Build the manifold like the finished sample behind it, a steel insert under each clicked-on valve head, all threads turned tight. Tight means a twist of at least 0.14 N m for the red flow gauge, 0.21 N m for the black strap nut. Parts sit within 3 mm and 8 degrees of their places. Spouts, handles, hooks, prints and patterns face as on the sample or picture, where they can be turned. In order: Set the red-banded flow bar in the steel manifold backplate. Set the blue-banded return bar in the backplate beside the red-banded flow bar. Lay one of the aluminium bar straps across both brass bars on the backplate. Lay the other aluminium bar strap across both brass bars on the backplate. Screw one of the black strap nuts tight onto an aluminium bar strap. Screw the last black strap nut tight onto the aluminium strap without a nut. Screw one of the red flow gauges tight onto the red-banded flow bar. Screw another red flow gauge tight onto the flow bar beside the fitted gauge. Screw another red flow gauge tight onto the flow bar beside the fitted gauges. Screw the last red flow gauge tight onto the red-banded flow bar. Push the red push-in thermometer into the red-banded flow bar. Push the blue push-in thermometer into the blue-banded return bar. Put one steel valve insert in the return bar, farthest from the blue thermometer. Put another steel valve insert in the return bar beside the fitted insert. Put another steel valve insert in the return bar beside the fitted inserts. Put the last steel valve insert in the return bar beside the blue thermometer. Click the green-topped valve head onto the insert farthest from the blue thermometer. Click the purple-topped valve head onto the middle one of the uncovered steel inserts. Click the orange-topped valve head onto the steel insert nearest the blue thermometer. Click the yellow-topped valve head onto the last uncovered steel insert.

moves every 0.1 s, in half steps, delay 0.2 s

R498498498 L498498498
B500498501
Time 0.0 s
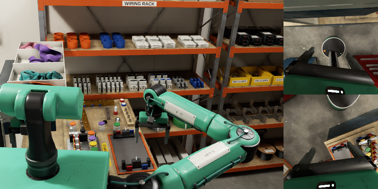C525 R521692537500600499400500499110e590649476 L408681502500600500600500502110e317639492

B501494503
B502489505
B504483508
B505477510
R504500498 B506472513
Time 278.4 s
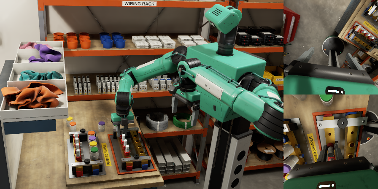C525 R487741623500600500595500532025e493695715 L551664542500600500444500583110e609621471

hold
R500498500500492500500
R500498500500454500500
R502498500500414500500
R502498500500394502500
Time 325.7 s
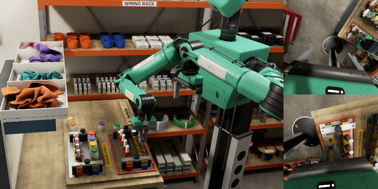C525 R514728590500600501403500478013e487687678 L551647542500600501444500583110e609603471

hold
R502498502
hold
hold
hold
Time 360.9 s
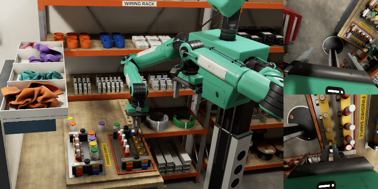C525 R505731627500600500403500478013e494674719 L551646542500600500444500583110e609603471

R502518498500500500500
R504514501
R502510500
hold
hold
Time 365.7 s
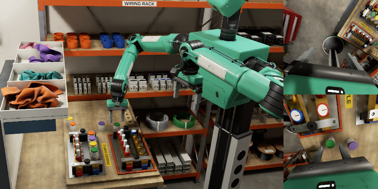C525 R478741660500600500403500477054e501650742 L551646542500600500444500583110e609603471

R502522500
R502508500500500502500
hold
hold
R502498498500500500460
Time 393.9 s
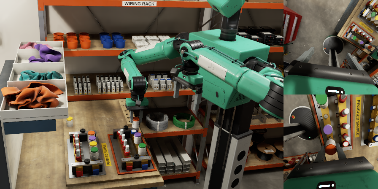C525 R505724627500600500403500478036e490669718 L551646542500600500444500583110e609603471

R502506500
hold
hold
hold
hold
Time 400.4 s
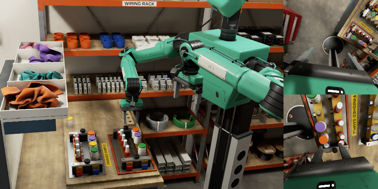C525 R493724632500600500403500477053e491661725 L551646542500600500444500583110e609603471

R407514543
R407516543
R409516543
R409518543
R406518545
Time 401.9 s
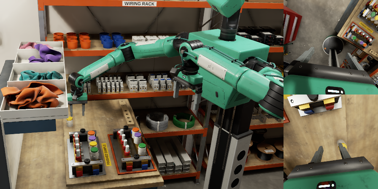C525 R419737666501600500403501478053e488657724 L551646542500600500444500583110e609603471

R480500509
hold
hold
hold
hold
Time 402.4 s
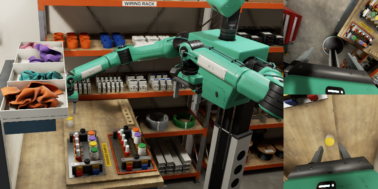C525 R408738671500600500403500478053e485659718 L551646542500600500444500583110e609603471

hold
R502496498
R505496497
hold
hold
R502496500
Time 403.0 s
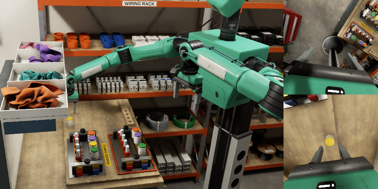C525 R408738671500600500403500478053e485659718 L551646542500600500444500583110e609603471

hold
R505504497
R507518493
R509532491
R507542493
R505542497
R504532499
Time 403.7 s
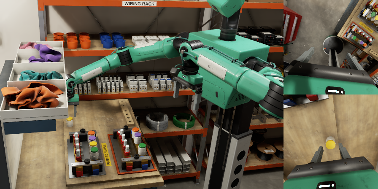C525 R409744669500600500403500478053e485662716 L551646542500600500444500583110e609603471

R504514501
R504504499
hold
hold
R502496500500500502460
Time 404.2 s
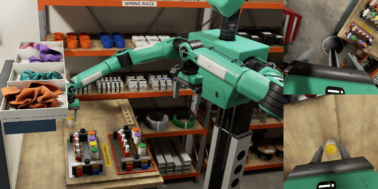C525 R409749669500600500403500478053e485664714 L551646542500600500444500583110e609603471

R502496500500500502460
R502496500500500500460
R504496499500500500490
R504496499500500500490
R502496500500500500490
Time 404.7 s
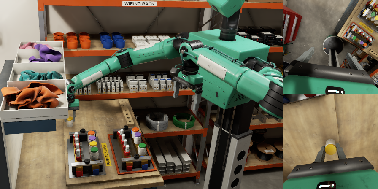C525 R409749669500600500403500478036e485664715 L551646542500600500444500583110e609603471

hold
hold
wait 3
R504476499
R504452499
R509430497
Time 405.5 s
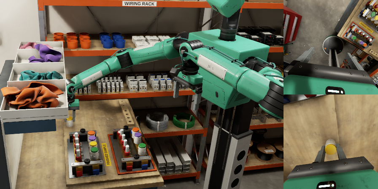C525 R409749669500600500403500478036e485664715 L551646542500600500444500583110e609603471

R520426491
R545446472
R567472456
R576486453
R569486458
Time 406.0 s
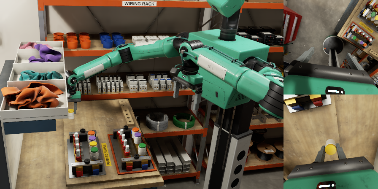C525 R415734665499600500403499478036e487657722 L551646542500600500444500583110e609603471

R556476466
R549466469
R563464461e499486506
R583470448
R594474441
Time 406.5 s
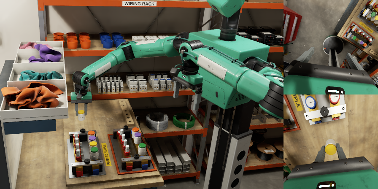C525 R431729655499600500403499478036e489654726 L551646542500600500444500583110e609603471

R594474439
R594474439
R594476439
R594476441
R592476441
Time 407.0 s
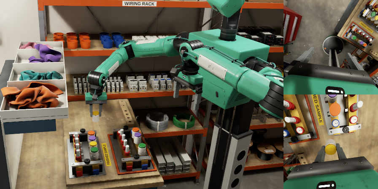C525 R455722639499600500403499478036e488656725 L551646542500600500444500583110e609603471

R594480439
R596484440
R596490440
R594496439
R596498440
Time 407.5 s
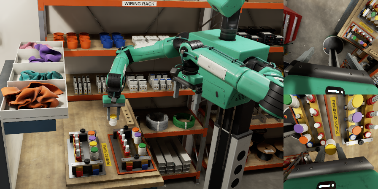C525 R480717623499600500403499478036e485664714 L551646542500600500444500583110e609603471

R594498441
R590500443
R582504450
R562522463498500498500
R538542477
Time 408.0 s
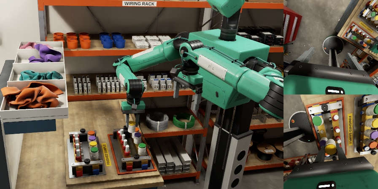C525 R504718607499600500403499478036e483676694 L551646542500600500444500583110e609603471

R520550491
R507542497
R502524500
hold
R500500502
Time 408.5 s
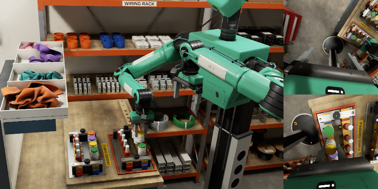C525 R511728602500600500403500477036e486682691 L551646542500600500444500583110e609603471

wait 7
R502498502
hold
hold
hold
R500510500502500500500
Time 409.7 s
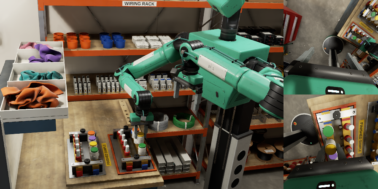C525 R511729603500600500403500477036e486682692 L551646542500600500444500583110e609603471

R500522500
R502526500
R502524500
R502518500
R502512502
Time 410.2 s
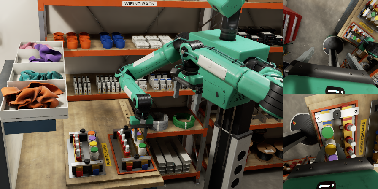C525 R510734602500600501403500478036e488684692 L551646542500600500444500583110e609603471

R502506502
hold
hold
hold
R502504500
R502510500
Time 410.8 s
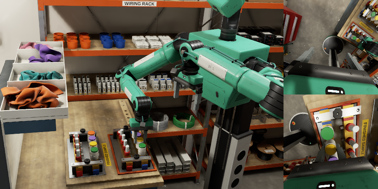C525 R510736603500600501403500477036e488684692 L551646542500600500444500583110e609603471

R502516502
R502520502
R502528502
R502532502502500500500
R502532502
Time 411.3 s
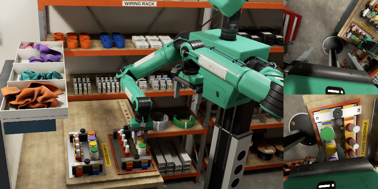C525 R510737603499600500403500477036e488684692 L552646542500600500444500583110e609603471

hold
hold
R502522502
R502514502
R502504502
R502496502
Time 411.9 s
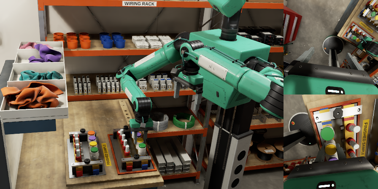C525 R510737603500600501403500477036e488684692 L551647542500600500444500583110e609604471

hold
hold
R502496500500500500510
hold
R502496502
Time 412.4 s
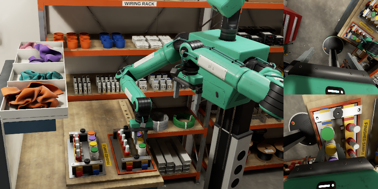C525 R510737603500600501403500477046e488684692 L551646542500600500444500583110e609603471

hold
R502496502
R502480500
R502456500
R497426504
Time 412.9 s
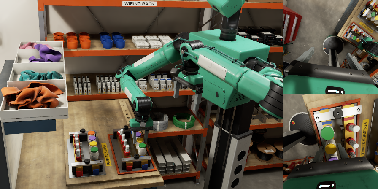C525 R510735603500600501403500477046e488684692 L551646542500600500444500583110e609603471

R493406507500500500540
R486398514500500500540
R479404519500500500535e465440507
R479426517e464434509
R486448512e475452506
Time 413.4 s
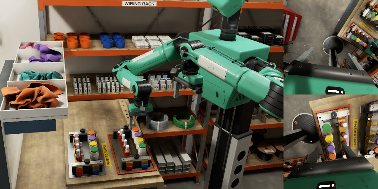C525 R507712605500600500403500477089e481674692 L551646542500600500444500583110e609603471

R495474507
hold
hold
hold
hold
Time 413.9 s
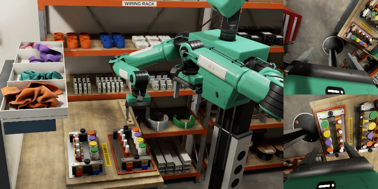C525 R505705606500600500403500477090e478667693 L551646542500600500444500583110e609603471

hold
hold
hold
hold
hold
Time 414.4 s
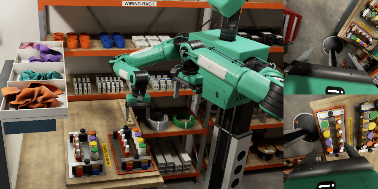C525 R505705606500600500403500477090e478667693 L551646542500600500444500583110e609603471

hold
hold
hold
hold
hold
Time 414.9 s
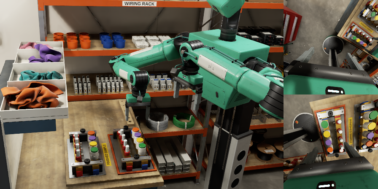C525 R505705606500600500403500477090e478667693 L551646542500600500444500583110e609603471

done
